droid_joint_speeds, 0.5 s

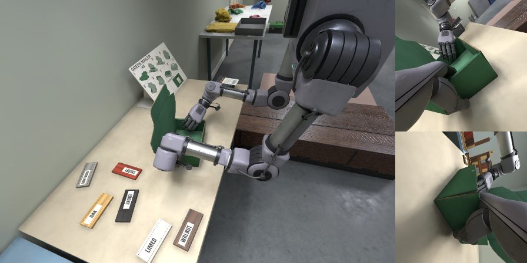R joints 0 -9 100 41 -71 -112, 484 -76 22, 61 15 -78, -7 99 13, 18, tips 15 30 125, 22 63 125, 5 63 125, -12 63 121, -32 64 110. L joints 10 2 93 46 -90 -82, 466 149 22, 14 -13 -98, -7 99 -14, 40, tips 15 -27 125, 24 -85 125, 5 -80 126, -13 -76 122, -33 -71 110. Torso joints 494. Base. Camera 199 642 714, 23 -69 -68, -97 -25 -7

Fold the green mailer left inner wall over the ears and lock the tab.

[0.00, 0.00, 0.00, 0.00, 0.00, 0.00, 0.82, 0.000, 0.001, -0.002, 0.000, 0.000, 0.000, 0.000, 0.000, 0.000, 0.000, 0.000, 0.000, 0.000, 0.000, 0.000, 0.00, 0.00, -0.01, 0.00, 0.00, 0.00, 0.67, -0.001, -0.013, -0.002, 0.000, 0.004, -0.001, 0.000, 0.003, -0.001, 0.000, 0.000, 0.000, -0.003, -0.012, 0.000, 0.000, 0.000, 0.000, 0.000]
